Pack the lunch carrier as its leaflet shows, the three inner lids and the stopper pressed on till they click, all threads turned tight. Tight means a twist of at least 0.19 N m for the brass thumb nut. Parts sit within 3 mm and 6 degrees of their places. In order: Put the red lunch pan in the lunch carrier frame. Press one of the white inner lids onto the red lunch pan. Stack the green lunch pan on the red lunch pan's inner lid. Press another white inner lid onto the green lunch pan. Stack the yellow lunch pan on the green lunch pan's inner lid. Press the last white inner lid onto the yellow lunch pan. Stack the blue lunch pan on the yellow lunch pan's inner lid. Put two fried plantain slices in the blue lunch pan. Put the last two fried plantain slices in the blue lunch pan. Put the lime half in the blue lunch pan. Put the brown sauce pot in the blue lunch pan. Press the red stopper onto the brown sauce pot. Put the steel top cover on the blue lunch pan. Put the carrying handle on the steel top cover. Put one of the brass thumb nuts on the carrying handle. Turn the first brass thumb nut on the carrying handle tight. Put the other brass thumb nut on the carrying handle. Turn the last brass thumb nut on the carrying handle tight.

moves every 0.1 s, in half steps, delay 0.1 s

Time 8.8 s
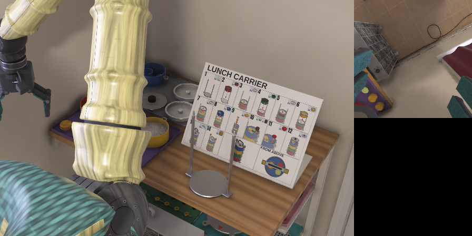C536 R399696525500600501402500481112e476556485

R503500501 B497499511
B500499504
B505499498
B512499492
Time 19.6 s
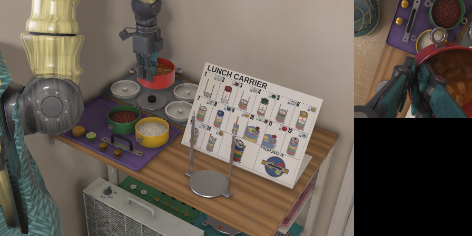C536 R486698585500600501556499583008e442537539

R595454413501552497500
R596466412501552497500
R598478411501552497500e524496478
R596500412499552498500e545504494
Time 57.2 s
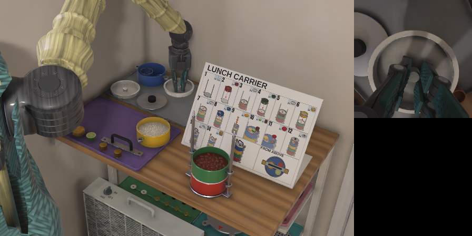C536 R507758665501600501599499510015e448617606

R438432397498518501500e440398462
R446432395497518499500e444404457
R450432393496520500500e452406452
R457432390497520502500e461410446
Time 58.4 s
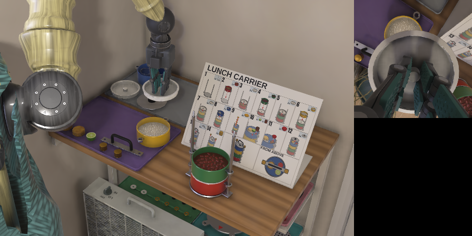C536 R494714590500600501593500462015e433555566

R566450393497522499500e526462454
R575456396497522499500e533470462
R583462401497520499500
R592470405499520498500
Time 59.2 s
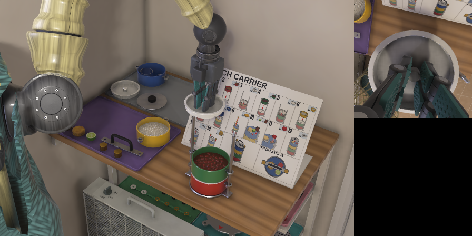C536 R526703552499600500579501439015e454547552

R530532480
R511520491498502497500
hold
hold
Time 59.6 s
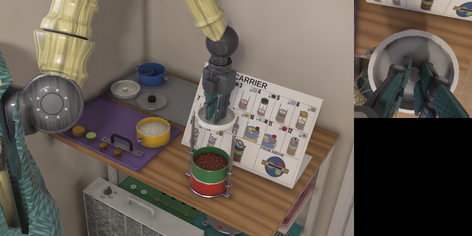C536 R533709548500600499577500436015e466550552

R492514502
R490534503
R495556503503500498500
R499572503e598516469
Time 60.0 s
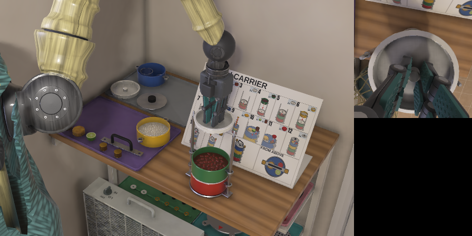C536 R531713548500600499577499436015e468551553

R502582499505500497500e619526461
R502584499505500497500e627534454
R499582498505500497500e626540445
R498574501505500497500e618544441
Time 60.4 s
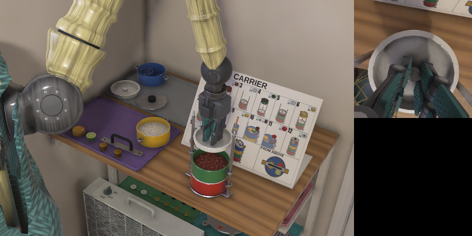C536 R531731548502600503577500436015e492557546

R497556499
R499538498503500498500
R497530499
R497526499
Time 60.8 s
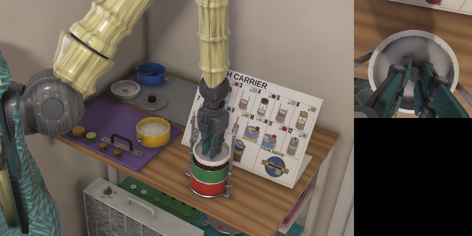C536 R531743549503600505577501436015e512565536

R497518499
R500510500
R499504498
R495500496
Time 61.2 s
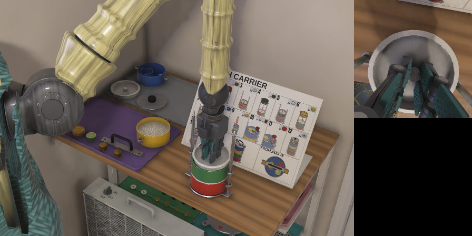C536 R531747549503600505577501436015e519570533

R495498496498500501500
R496498498
R497500499497500502500
R498502501495500503500
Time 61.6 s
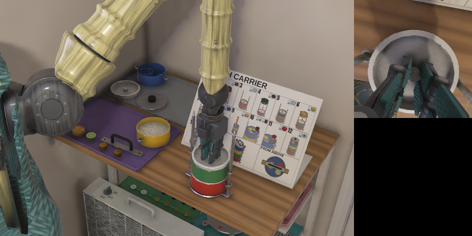C536 R531747548503600504577501436015e518569535

R501504502496500505500
R499506503498500504500
R500508500498500501500
R500508500
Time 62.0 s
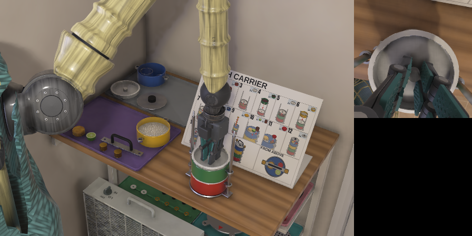C536 R531749548500600501577501436015e513571544

R500510500
R500514500
R500516500
R500518500
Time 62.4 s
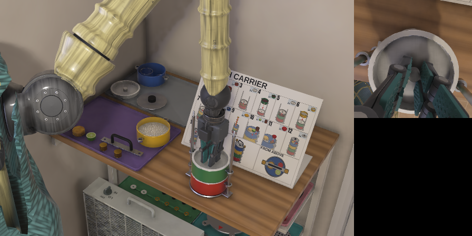C536 R531750548500600501577500436015e515573544

R500518500
R500516500
R498504501
R498490501
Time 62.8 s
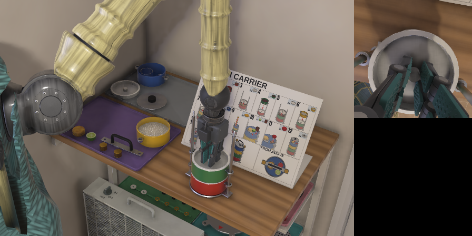C536 R531750548501600501577500436015e516573543

R498486501
hold
hold
hold
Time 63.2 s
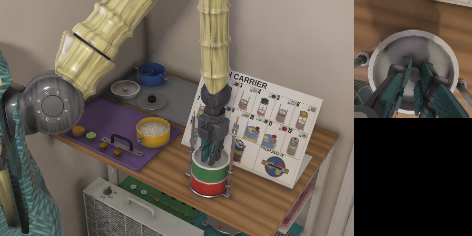C536 R531749548500600501577500436015e513572544

hold
hold
R500502500
R499506498500500500515
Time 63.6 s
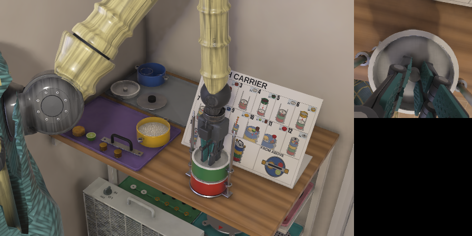C536 R531750548500600501577501436015e514572544

hold
hold
hold
R498500501
hold
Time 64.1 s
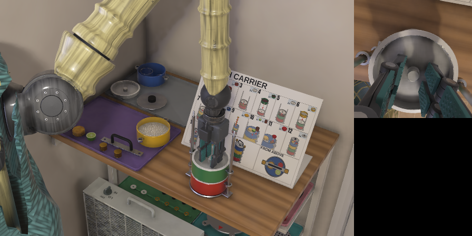C536 R531750548500600501577501436030e514573544

hold
hold
R499476498
R498450501
R501422513500494500500
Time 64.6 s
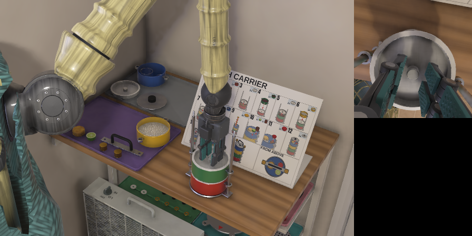C536 R531747549500600501577501436030e512571544

R506402529500484500500
R513398560500468500500e366456557
R518410585499454498500e385474553
R524430602497442499500e418492542
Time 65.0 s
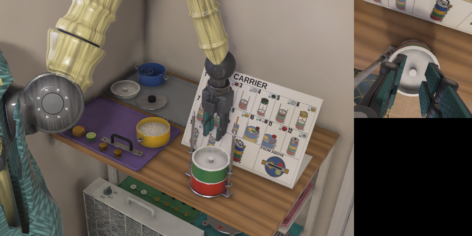C536 R534727558500600501587501450030e488559553

R528452614498434501507e450502530
R522472610500430500500
R508480603500428500511
R491486590500426500500
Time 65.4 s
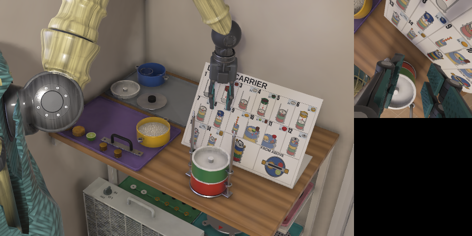C536 R539718581500600500600500498041e474559561

R478494581502426499508
R468504568502428499500
R463510559502428499508
R453518549502428499500
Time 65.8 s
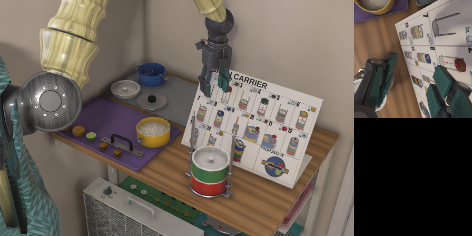C536 R533718599500600500583500556062e475561562

R440520540500426500508
R426522528500428500500e514498492
R417526517502428499508e514498492
R409532503502428499500
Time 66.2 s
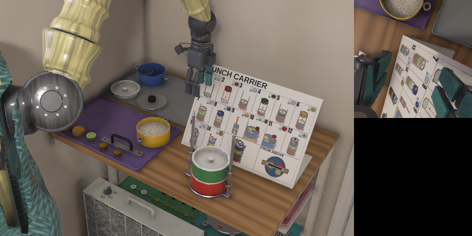C536 R521723606500600499547500588074e477561562

R399538495500430500500
R390544487500430500500
R384550478500434500500
R395552472501444502500
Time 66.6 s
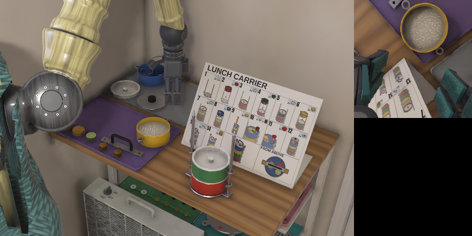C536 R495733604501600500489500599078e473563566

R412550474501456502500
R442546481500470500500
R469538491498484501500
R486522497
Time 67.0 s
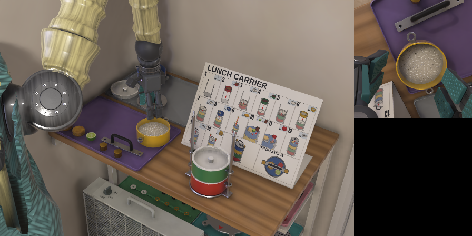C536 R482742600501600500465500594078e470567571

hold
R501498497
hold
R501502497500500500481
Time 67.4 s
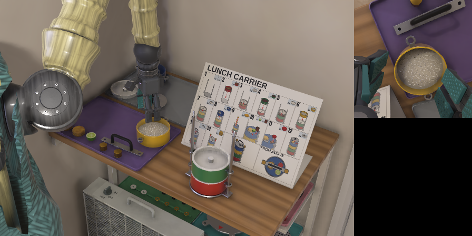C536 R481744600500600500465500594078e471569573

R510512494
R522526489500500500460
R532540483500502500468
R536548478500502500470
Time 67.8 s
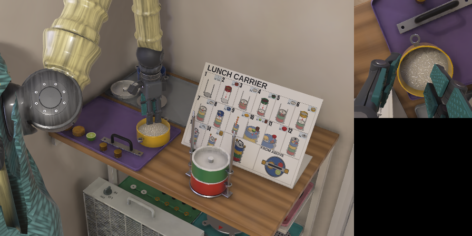C536 R485748598500600500465500594035e473571574

R527550484502502499500
R515544491
R506542494
R501540497
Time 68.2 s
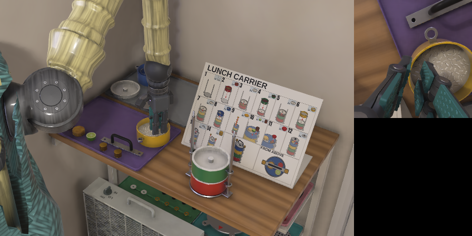C536 R490759595500600500466500594017e482582579

R499538498
R500530500
R500518500
hold
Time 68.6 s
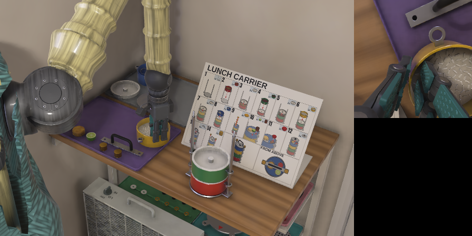C536 R490766595500600500466500594017e483588582

hold
R497496499501500502483
hold
hold
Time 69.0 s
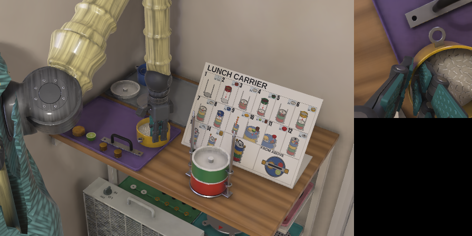C536 R490766595500600501466499594008e484588582

R500500500
hold
hold
R500480500
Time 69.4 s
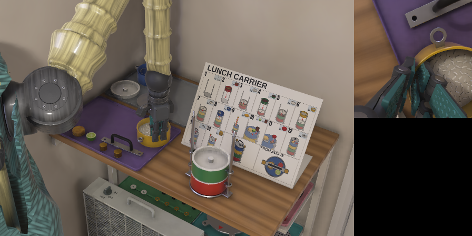C536 R490766595500600500466499594008e484588582

R499456498500502500500
R500424496500504500500
R504398488500508500500
R511382479502520499500
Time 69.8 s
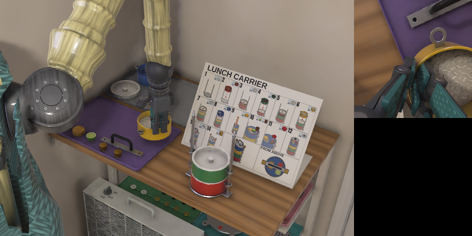C536 R491755595500600500468500595008e482580578

R519376470502530499500
R526378461503540501500e484402400
R532382455501548502500e482408396
R536388448500554500500e468418400
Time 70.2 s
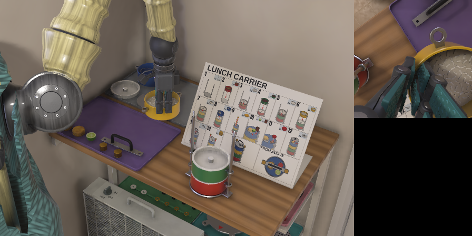C536 R495729588500600501492499600008e477559559

R538390442500558500500e456426403
R540396439502562499500
R543402435502568499500
R546414433502570499500
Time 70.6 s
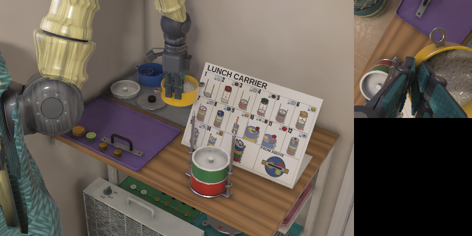C536 R504707575500600501536499593008e469542538

R547428434502568499500
R547444434500568500500
R545462436499568498500e455494499
R542492442501564497500e473508528
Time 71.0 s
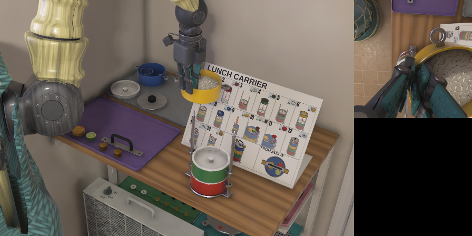C536 R514693561500600501578499563008e457534528

R537520450501556497500e505516539
R530550461499540498500e545524536
R521570473499526498500e571530530
R511564484501514497500e566528521
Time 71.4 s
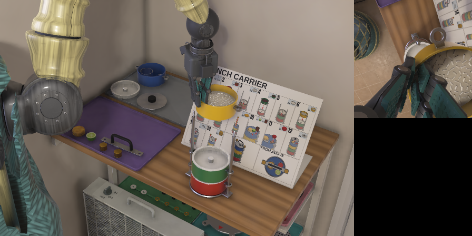C536 R521702550501600500596499529008e463539535

R503544493501506497500e548522511
R496520498e524510504
Re505504501
hold
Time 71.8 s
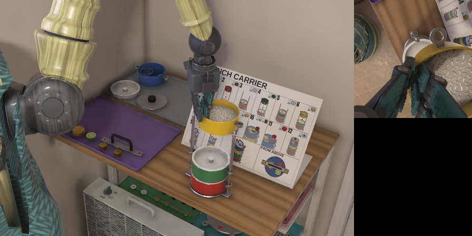C536 R522709550501600500596499527008e470542537

hold
R488498484501498497500
R478502471501496497500
R479510473
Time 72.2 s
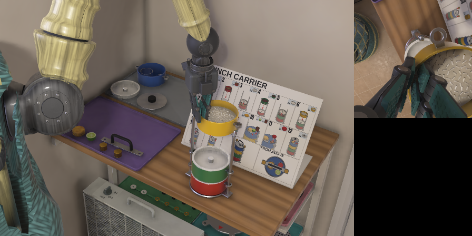C536 R520709548502600500596498528008e470541536

R486520485500498500500
R495526496
R501526502
R501518502
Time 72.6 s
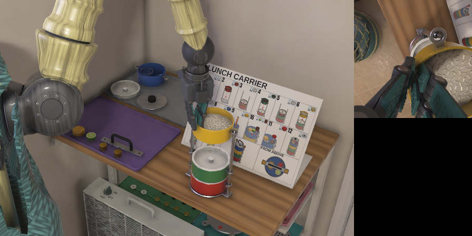C536 R518715545501600500596499529008e477543535

R496510498
R496502498
hold
R500498500
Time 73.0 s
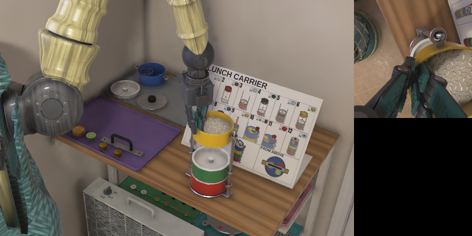C536 R518717545501600500596499529008e480545535

hold
R499500498
R496516498
R497538499
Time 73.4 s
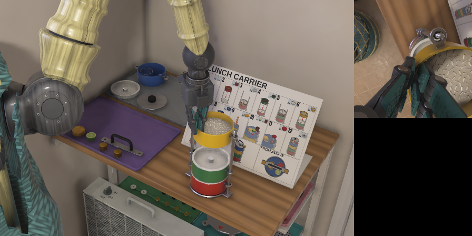C536 R518718545501600500596499529008e480545535

R500562500
R500576500
R500566500
R500546500
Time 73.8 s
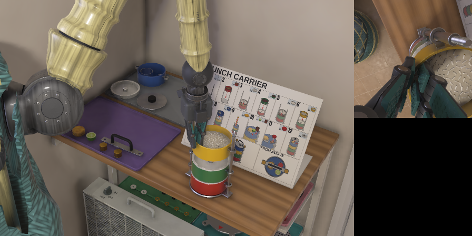C536 R518732545501600500596499529008e495554538

R497528499
R496518498
R497508499
hold
